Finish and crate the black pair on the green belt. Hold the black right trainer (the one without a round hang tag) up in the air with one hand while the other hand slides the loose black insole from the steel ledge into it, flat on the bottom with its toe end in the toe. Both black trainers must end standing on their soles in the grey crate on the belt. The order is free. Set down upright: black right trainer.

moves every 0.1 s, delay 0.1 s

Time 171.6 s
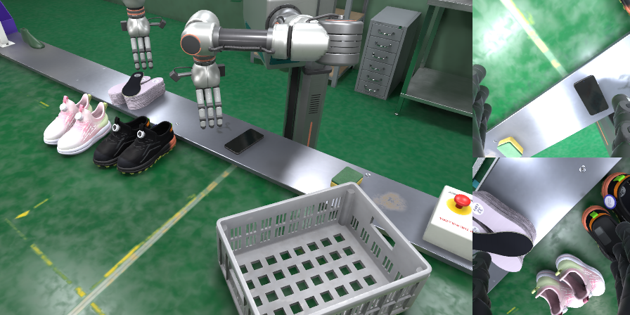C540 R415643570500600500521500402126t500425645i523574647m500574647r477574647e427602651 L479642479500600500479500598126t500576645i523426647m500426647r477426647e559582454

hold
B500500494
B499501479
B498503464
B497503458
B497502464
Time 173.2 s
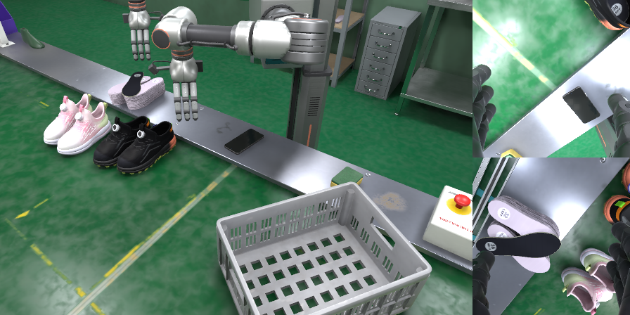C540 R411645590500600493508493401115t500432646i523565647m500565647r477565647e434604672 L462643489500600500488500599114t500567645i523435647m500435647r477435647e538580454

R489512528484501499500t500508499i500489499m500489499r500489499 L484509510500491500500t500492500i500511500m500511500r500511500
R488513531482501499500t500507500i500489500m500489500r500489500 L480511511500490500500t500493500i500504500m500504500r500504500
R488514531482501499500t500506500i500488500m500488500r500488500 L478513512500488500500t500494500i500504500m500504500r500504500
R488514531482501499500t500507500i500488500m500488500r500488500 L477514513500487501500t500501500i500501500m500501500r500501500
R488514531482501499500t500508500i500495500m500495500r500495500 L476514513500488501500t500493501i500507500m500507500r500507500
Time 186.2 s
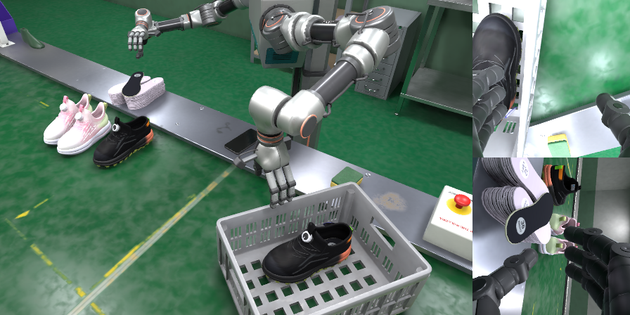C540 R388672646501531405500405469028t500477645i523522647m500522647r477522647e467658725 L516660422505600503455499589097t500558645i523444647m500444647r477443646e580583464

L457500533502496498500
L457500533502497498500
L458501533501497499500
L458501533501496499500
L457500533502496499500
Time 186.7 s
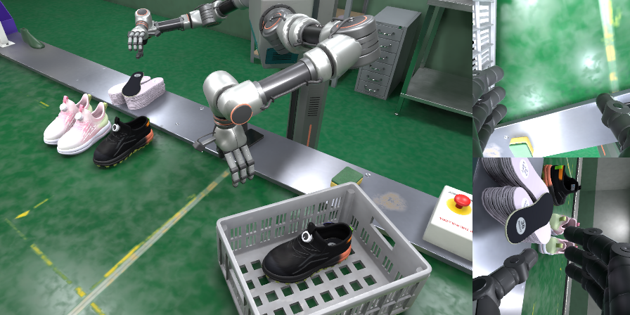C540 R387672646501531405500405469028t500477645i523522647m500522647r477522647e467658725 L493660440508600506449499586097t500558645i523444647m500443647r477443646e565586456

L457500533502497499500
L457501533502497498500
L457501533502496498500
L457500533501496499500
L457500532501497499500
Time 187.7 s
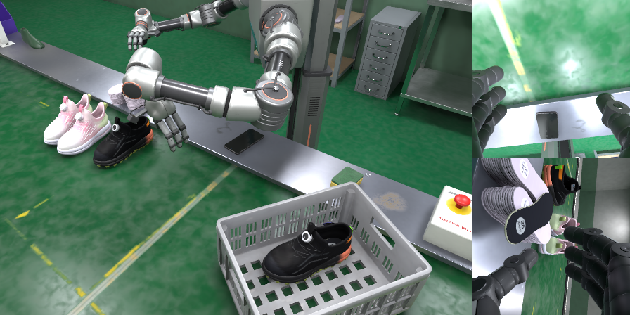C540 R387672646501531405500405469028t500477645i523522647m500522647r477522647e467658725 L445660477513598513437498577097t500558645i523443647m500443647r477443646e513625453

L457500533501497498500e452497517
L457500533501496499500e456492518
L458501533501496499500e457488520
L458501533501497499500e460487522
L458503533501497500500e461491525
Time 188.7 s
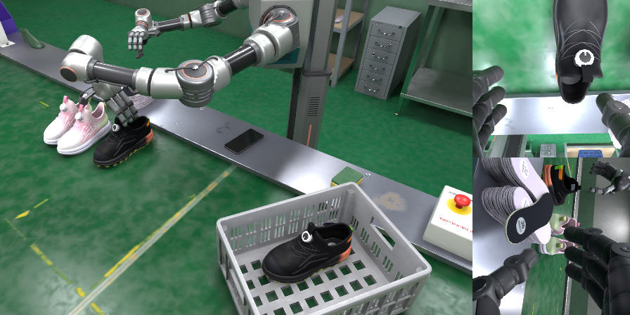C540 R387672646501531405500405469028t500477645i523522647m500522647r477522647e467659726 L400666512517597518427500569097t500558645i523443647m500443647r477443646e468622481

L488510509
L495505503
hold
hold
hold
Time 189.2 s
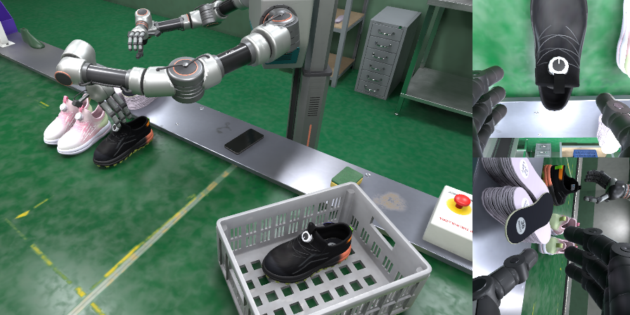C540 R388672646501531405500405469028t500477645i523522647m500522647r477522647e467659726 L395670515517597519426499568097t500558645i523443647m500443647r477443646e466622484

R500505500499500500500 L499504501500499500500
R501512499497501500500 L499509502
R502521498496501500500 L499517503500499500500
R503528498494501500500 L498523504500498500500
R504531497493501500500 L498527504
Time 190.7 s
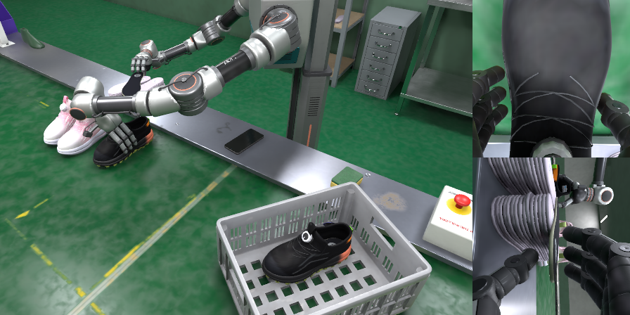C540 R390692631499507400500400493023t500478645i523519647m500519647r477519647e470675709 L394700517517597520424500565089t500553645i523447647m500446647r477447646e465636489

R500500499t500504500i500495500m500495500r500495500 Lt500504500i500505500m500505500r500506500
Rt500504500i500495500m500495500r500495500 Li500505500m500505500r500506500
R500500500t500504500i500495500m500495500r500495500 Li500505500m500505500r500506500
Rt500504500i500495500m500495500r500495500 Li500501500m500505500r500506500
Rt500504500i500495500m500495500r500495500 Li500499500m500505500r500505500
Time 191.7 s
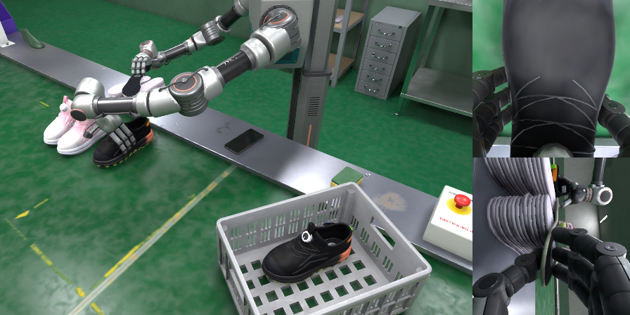C540 R390692631499507400500400493002t500488645i523510647m500508648r477505647e470675709 L394701517517597520424500565079t500552645i523452646m500455647r477457646e466636489

Rt500522487i500485493m500487493r500490494 Lt500468495i500518499m500518498r500519498
Rt500523486i500485493m500484492r500489494
Ri500486494m500480491r500491496 Li500518499m500518498
R500502500500500500500t500518490i500488495m500477489r500495498
Rm500475488r500499500
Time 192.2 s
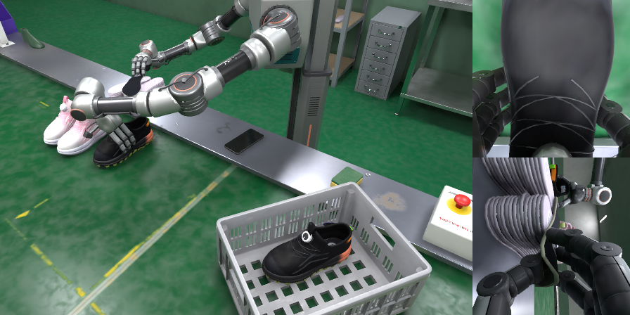C540 R389692631499507400500400493000t500495642i523503645m500510647r477494641e470675709 L394700518517597520424500565077t500550645i523453646m500456647r477457646e465636489

R501502500i500491495 L500499500
R501499500 L500497500
R500494500 L500494500
R500486500 L500489500
R500476500i500496499m500474487r500497499 L500484500
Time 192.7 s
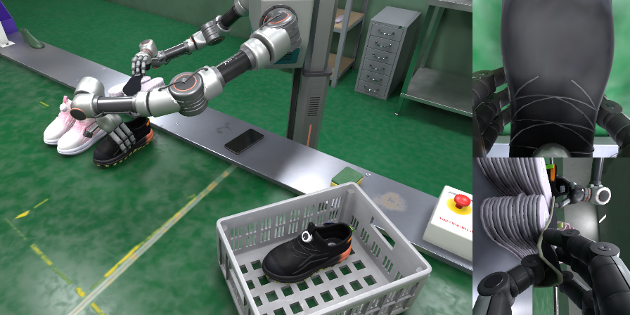C540 R389689630499507400499400493000t500496642i523498642m500510648r477494641e470675711 L395699517517597520424500565077t500550645i523453646m500456647r477457646e466635488

R500465501t500516491i500496499r500497499 L500480500
R501457501 L501479501500499500500
R502452500500499501500 L502480503500498500500
R504451499501499502500i500498499m500472486 L505482505500496499500
R509451497502498504500 L508484507500493499500
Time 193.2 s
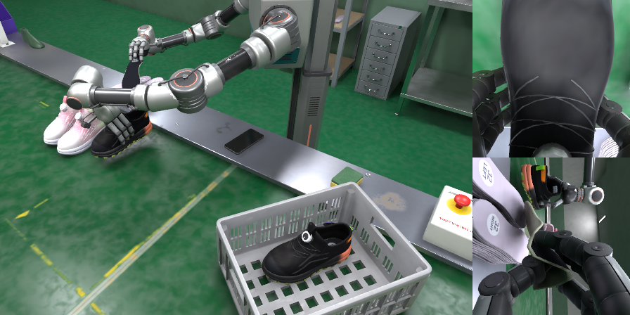C540 R390668630499508400501400492000t500496642i523493641m500511648r477493641e468667719 L395689518516597520423500564077t500550645i523453646m500456647r477457646e466631485

R515451494504496507500e494483511 L510486509500491500500
R520452492505494510500e493481510 L511486511501490500500
R523454492506494512500e492477512 L511486511501489500500
R525455491507493513500e491475511 L512487511500489500500
R526455491508493513500t500515492m500471485e489474508 L512488511500489499500
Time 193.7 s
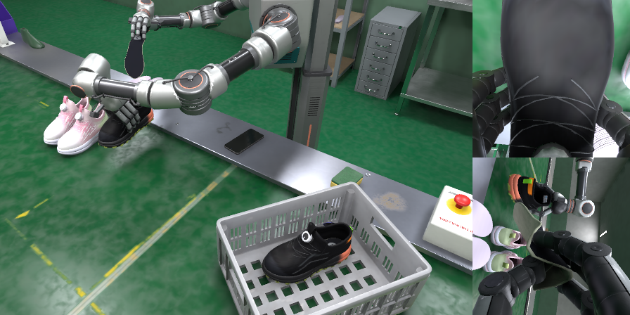C540 R400641627505518402519403483000t500496642i523492640m500511648r477492641e464655725 L401681524512597523412500548077t500550645i523453646m500456647r477457646e471630479

R526455490508493513500 L512487512501489499500
R524457488508493513500 L512487512501489500500
R520462483508492512500 L512487512500489500500
R515469478508491512500 L512487511500489500500
R508478471508490512500 L511487511501489499500
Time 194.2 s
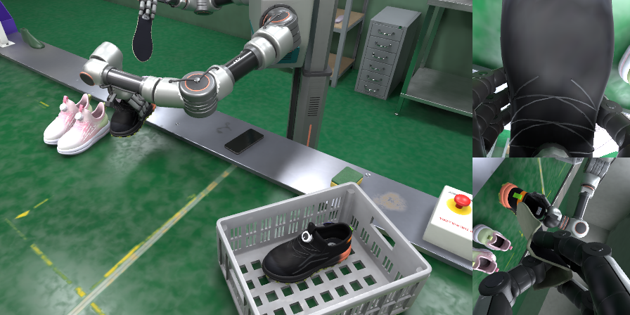C540 R413619619512535407545415473000t500496642i523492640m500510648r477492641e454640724 L407674531507597524404500528077t500550645i523453646m500456647r477457646e475629475

R503484465509490511500t500515492i500499500m500470484 L511487511501489499500
R500488461510490511500 L512487511500489500500
R499490461509490511500 L512488511500490500500
R499491465508491509500 L510489510500491500500
R499493473507493508500 L507491508500493500500
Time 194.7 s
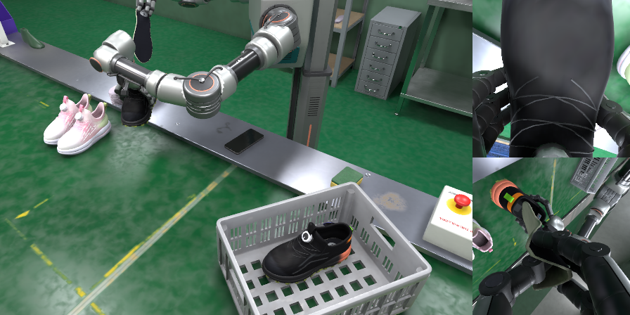C540 R414612600520554418567431471000t500496642i523491640m500510648r477492641e440625704 L414668537502597525400500507077t500550645i523453646m500456647r477457646e478627473

R500496482505496506500 L505494505501495500500
R500498490502498503500t500515493m500469483r500499500 L503496503
R500499496
L500498501500500499500
Rt500515492i500499500m500468482r500498499 L500499501
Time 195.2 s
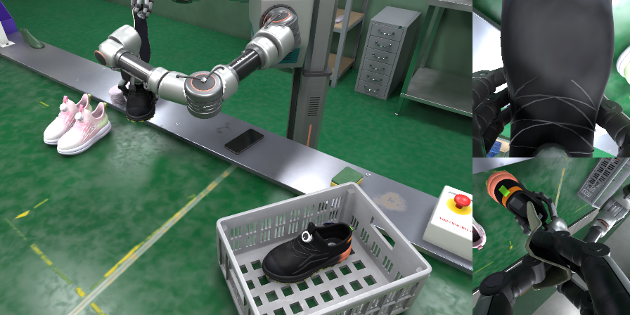C540 R414610592521560423573438472000t500496643i523491640m500510648r477492641e438621698 L415665539500597526400500501077t500550645i523453646m500456647r477457646e478627472

L500500500500500500500
hold
R500502498501500500500
R499505495
R499510491501499499500 L500499500
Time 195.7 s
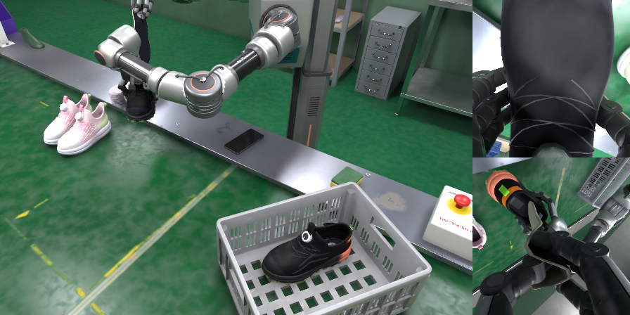C540 R414611592520560423573438471000t500496643i523490640m500510648r477491641e437621697 L415665539500597526400500500077t500550645i523453646m500456647r477457646e478627472

R499514488
R499516485m500467481r500499500
R500518484
R500519485500500500500
R500519485
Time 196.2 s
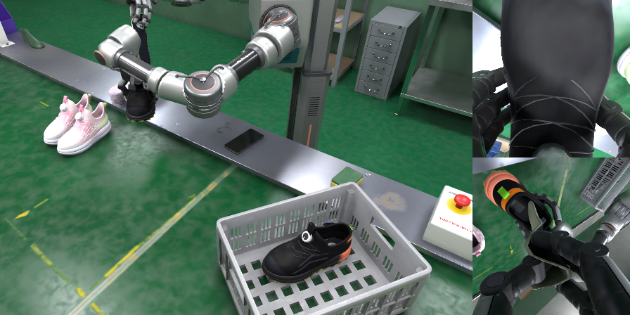C540 R414620584522561424573438471000t500496643i523490640m500510648r477491641e437625692 L415665539500597526400500500077t500550645i523453646m500456647r477457646e478627472

R500519484
R500520485
R500520487498500500500t500514493m500467480
R500519489496500500500
R501519491493501500500
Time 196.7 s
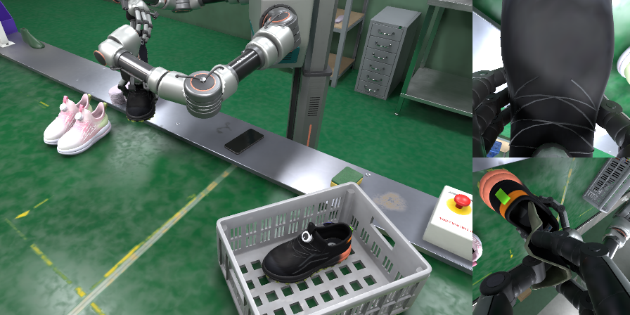C540 R414631576522559423573437473000t500496643i523490640m500510648r477491641e437632687 L415665539500597526400500500077t500550645i523453646m500456647r477457646e478627472

R501517493492503500500
R501515494494507499500
R502514494497511497500
R502514494500514497500m500466479
R503513493501515496500
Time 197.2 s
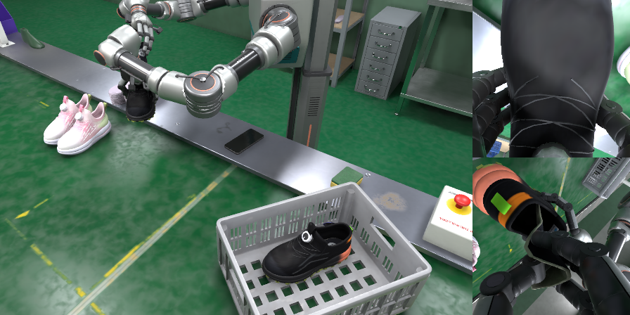C540 R414640572513551415567433470000t500496643i523490640m500510648r477491641e441641691 L415665539500597526400500500077t500550645i523453646m500456647r477457646e478627472

R503511492501514494500
R502510492501513493500
R501509492503512491500t500512494
R500507491503510489500
R500506491503509488500t500513494
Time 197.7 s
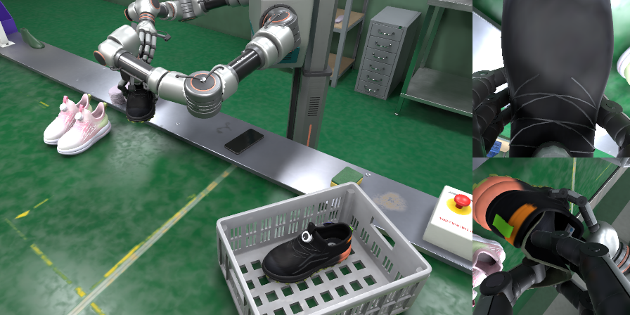C540 R415645568500554416548426452000t500496643i523490640m500510648r477492641e440639691 L415666538501597526400500500077t500551645i523453646m500456647r477457646e478627472

R500506490504509487500r500498499
R500506489506509487500
R500506489507509488500m500468481
R501505488507509489500m500470483
R502505487508508490500m500469482
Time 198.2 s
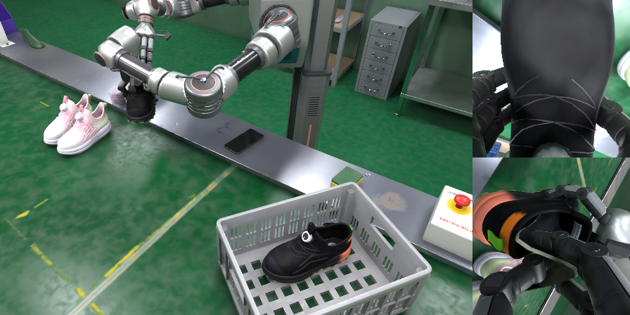C540 R414647564499563423521424438000t500496643i523490640m500511648r477490641e437633685 L415666538501597525400501500077t500551645i523453646m500456647r477457647e478627472

R501506487508507491500t500512495m500466479r500498499
R501506486508507492500
R500506487509506494500
R499505489508504496500t500512495m500467480r500501500
R499504492505502497500 L501498501
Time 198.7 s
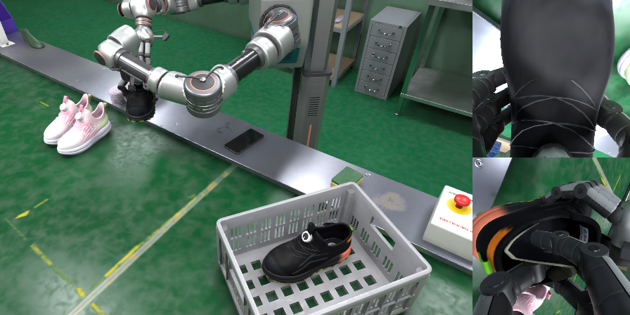C540 R415650558499575434502434425000t500496643i523490640m500510648r477489640e435625674 L415666539501597526400501500077t500551645i523453646m500456647r477458647e478627472

R500503495503501499500
hold
Rt500513494m500466479r500499500
hold
hold
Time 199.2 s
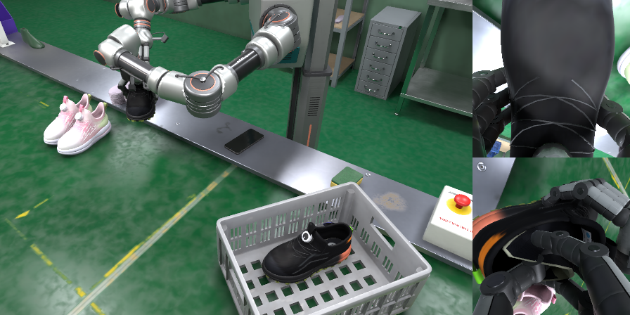C540 R415651556500578437500437422000t500496643i523490640m500510648r477489640e435624671 L415665539501597526400501500077t500551645i523453646m500456647r477458647e478627472

R499499499500500499500t500508497m500480491
R499499498t500501500m500496499r500501500
R499499497t500499500i500501500m500501500
R500499497t500498500i500502500m500501499r500502500
R500499498t500497500i500503500m500501499r500503500
R500499500500499500500t500497500i500504500m500501499r500504500
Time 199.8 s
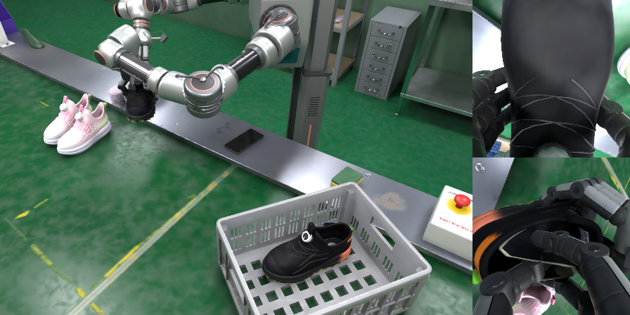C540 R415651555501578437499437422002t500494644i523491640m500513649r477490640e435624670 L415665539501597526400501500077t500551645i523453646m500456647r477458647e478627472

R499498503501498501500t500491500i500514503m500505498r500514503
R499497506501497502500t500483501i500522505m500510498r500520505
R499495510502495504500t500486501i500522505m500509497r500522505
R499494514504493505500i500523504r500516504
R498493514505491506500i500520503m500500499r500510503
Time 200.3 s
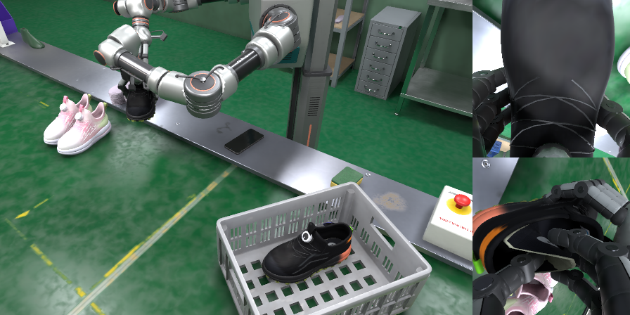C540 R414649559501580440507440421024t500480645i523512645m500522646r477511645e434622672 L415665539501597526400500500077t500551645i523453646m500456647r477458647e478627472

R497493512505489507500t500496500i500519501m500500501r500508501
R496495508505487508500t500489500i500516500m500505501r500511500
R497497504506486508500t500485500i500509500m500511501r500515500
R497498501506486508500t500482500i500507500m500515500r500517500
R497498500506485509500t500488500m500511500r500513500
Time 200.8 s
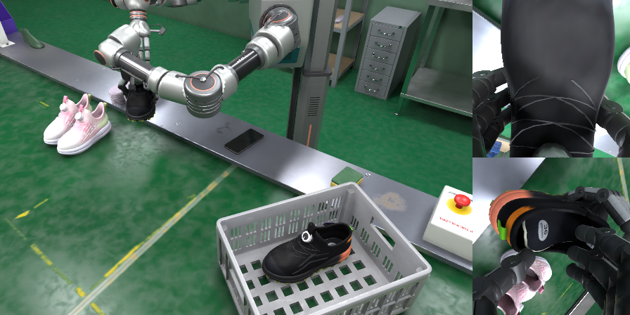C540 R412647563502585448534451420043t500469645i523535647m500529647r477528646e434616670 L415665539500597526400500500077t500551645i523453646m500456647r477457647e478627472

R496498500506485509500t500494500i500502500
R496497500506485508500
R497498500506485508500
R497498500506485508500
R497499499506484506500
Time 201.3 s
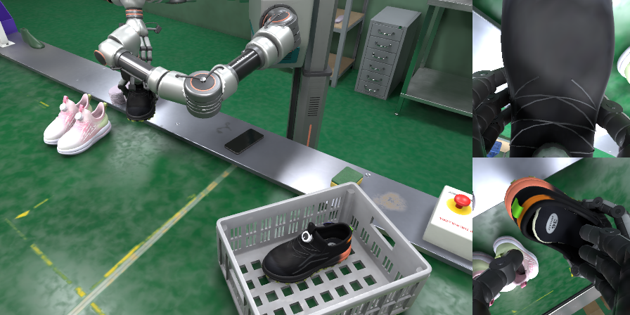C540 R410646564502591458563467430059t500461645i523538647m500538647r477538646e434611664 L415665539500597526400500500077t500551645i523453646m500456647r477457647e478627472

R496500498506484505500
R495501497506484505500
R495501496506484505500
R496501496506484505500
R496501497506484505500
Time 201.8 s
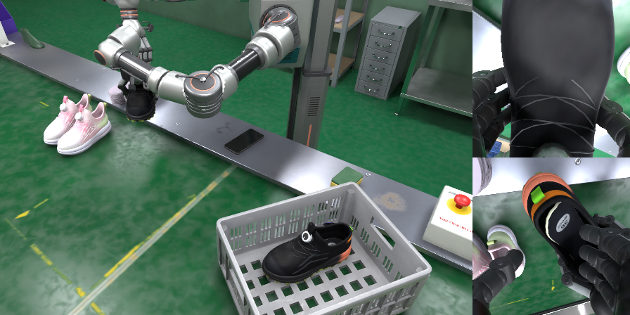C540 R408646562504595470585481451060t500461645i523538647m500538647r477538646e435607655 L415665539500597526400500500077t500551645i523453646m500456647r477457647e478627472

R496501497506484505500
R496501496506484505500
R496501496506484505500
R496501497506484505500
R497501497506484504500
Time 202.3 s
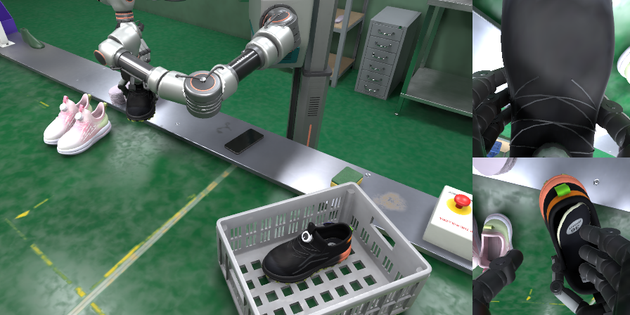C540 R406647561503598482598493479060t500461645i523538647m500538647r477538646e438603645 L415665539500597526400500500077t500551645i523453646m500456647r477457647e478627472

R497501497506485504500
R497501498504489503500
R499500499502494502500
R500500500501497502500
R500500500
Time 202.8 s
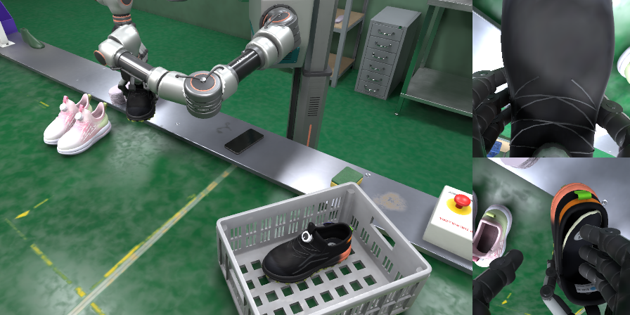C540 R404647560501599490600499499060t500461645i523538647m500538647r477538646e440601640 L415665539500597526400500500077t500551645i523453646m500456647r477457647e478627472

hold
hold
R500504499
R501508499
R501514499
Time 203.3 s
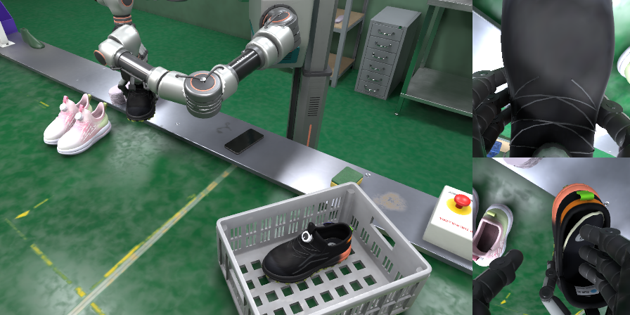C540 R404649560500599490600500500060t500461645i523538647m500538647r477538646e440602640 L415665539500597526400500500077t500551645i523453646m500456647r477457647e478627472

R501518499500501499500
R501519499
R500518498
R500517498
R500518498
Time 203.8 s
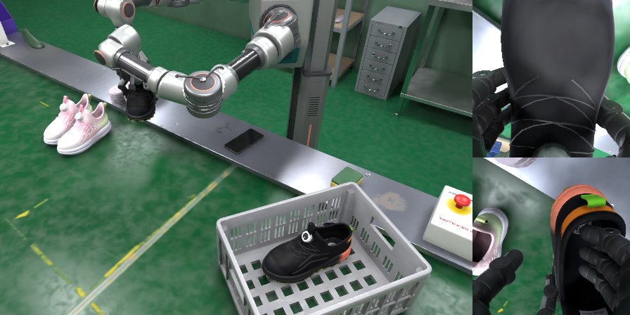C540 R404659559501599490600499499060t500461645i523538647m500538647r477538646e440608639 L415665539500597526400500500077t500551645i523453646m500456647r477457647e478627472

R500518498
R500516498
R500512499
R500506500
R500497501
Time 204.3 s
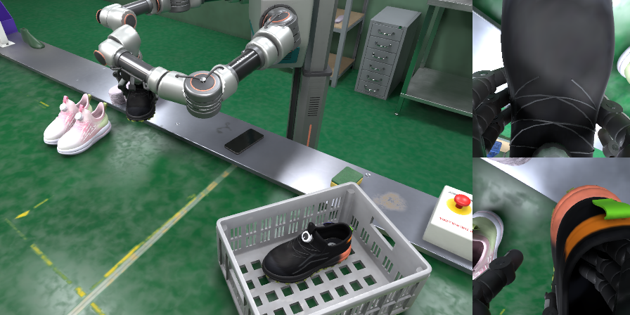C540 R404667558501599490600499499060t500461645i523538647m500538647r477538646e440612638 L415665539500597526400500500077t500551645i523453646m500456647r477457647e478627472

R500489501
R501478502
R501469503
R500465504
R500466504
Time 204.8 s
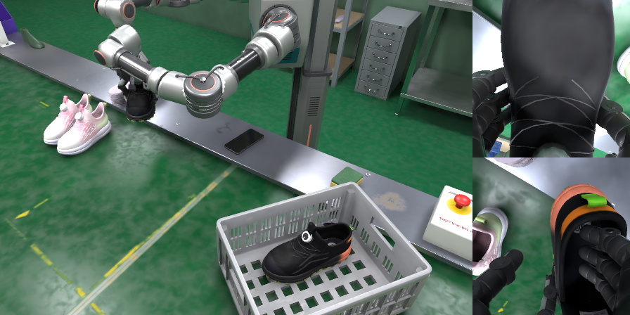C540 R404654559501599490600499499060t500461645i523538647m500538647r477538646e440605640 L415665539500597526400500500077t500551645i523453646m500456647r477457647e478627472

R500475503
R500485501
R500493501
hold
R500500500
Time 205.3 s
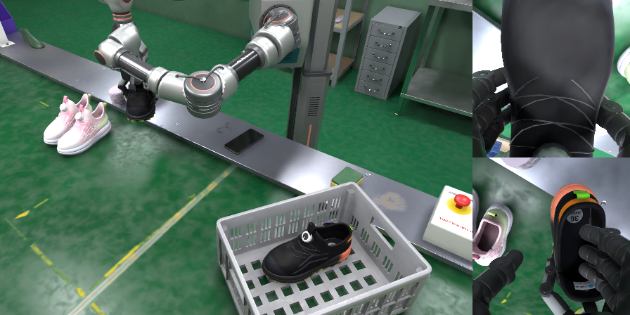C540 R404646560501599490600499499060t500461645i523538647m500538647r477538646e440601640 L415665539500597526400500500077t500551645i523453646m500456647r477457647e478627472

hold
R501499500 L500499499
R501496503 L500499496
R500490508 L501499492
R500483516 L505497484500498500500
R500478522t500497500i500503500m500503500r500503500 L511494476500496501500
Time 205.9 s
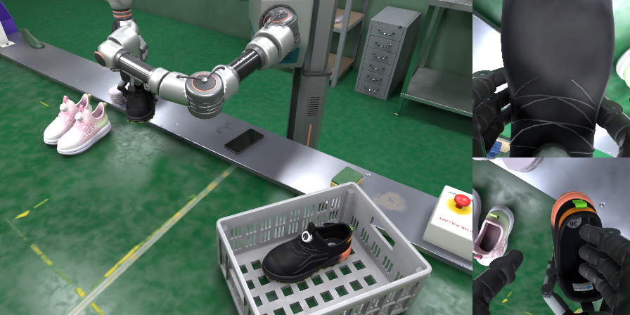C540 R404642564501599490600499499060t500461645i523538647m500538647r477538646e439598644 L416665535500597526400500499077t500551645i523453646m500456647r477457647e481626470

R501478528t500492500i500508500m500509500r500508500 L519491469500493501500
R501482532t500486500i500514500m500514500r500514500 L526488464500490500500
R501489534t500483500i500517500m500517500r500517500 L531486462500488499500
R501494534t500483500i500518500m500518500r500518500e495504534 L534484461500487499500
R500496534t500486500r500513500 L535484461500487500500
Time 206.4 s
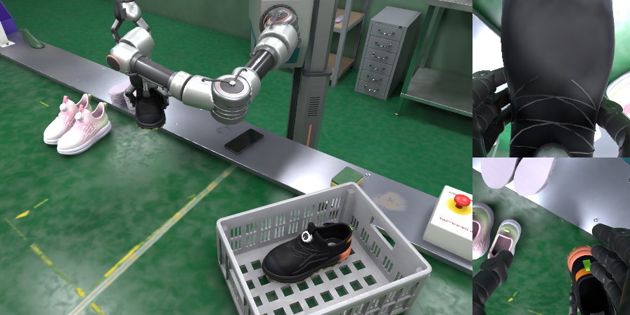C540 R405634581500599489600500499094t500445645i523556647m500556647r477556647e435596662 L431659515494597525402499480077t500551645i523453646m500456647r477457647e502622457

R500497534t500489500 L535484462501487500500
R501497531t500494500 L535485461501487499500
R500498526 L534485461500487499500
R500499519t500499500 L534487461500487499500
R500500511 L535490460500487499500
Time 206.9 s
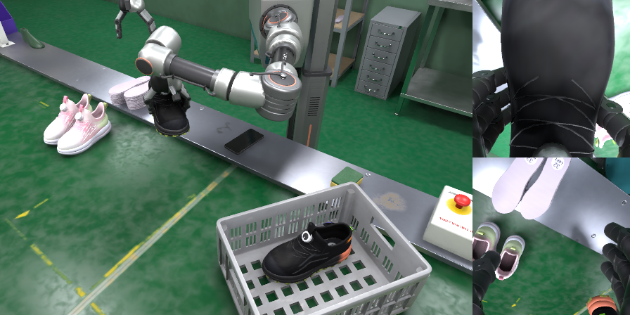C540 R405632596500599489600500499110t500435645i523562647m500563647r477563647e435597676 L450651494488596523410499456077t500551645i523453646m500456647r477457647e532612449

R500500505 L535494459500487499500
L536497459500487500500
Rt500501500 L536499460500486500500
L536499460500486499500e550482512
L536499460500486499500e545486514
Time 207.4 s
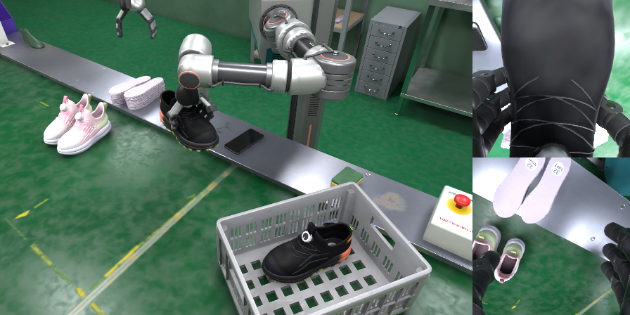C540 R405632598501599490600499499110t500435645i523562647m500563647r477563647e435597677 L470650471483597520425500434077t500551645i523453646m500456647r477457647e563600453

L535500459500486500500e543487516
L536500459500486500500e538488517
L536500460499486500500e534491517
L535499460499486500500e530494516
L535499460500486500500e525495515
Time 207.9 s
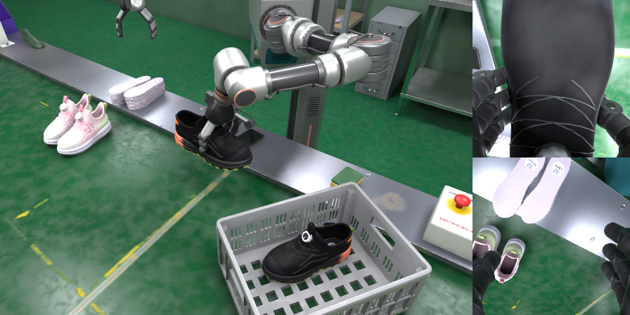C540 R405632598501599490600499499109t500436645i523562647m500563647r477563647e435597677 L490650449478596514446500416077t500551645i523453646m500456647r477457647e583594462

L535500460500486499500e522496514
L535500459499486499500e518497512
L535499460499486500500e516498511
L536499460499486500500e514499510
L536500460499486500500
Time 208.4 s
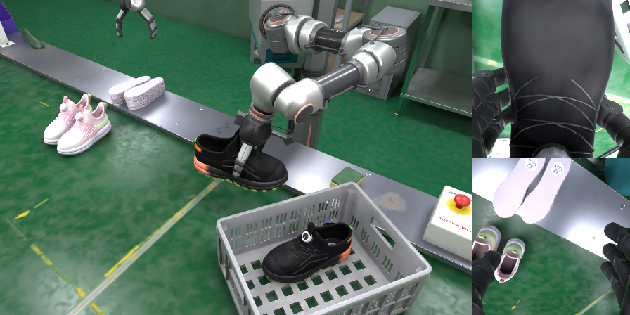C540 R405632598501599490600499499109t500436645i523562647m500563647r477563647e435597677 L509650426475596508470500405077t500551645i523453646m500456647r477457647e593593469

L535500460500486500500
L535500460500486499500
L535500460499486499500
L534499460499485500500
L534499460499486500500e497504497
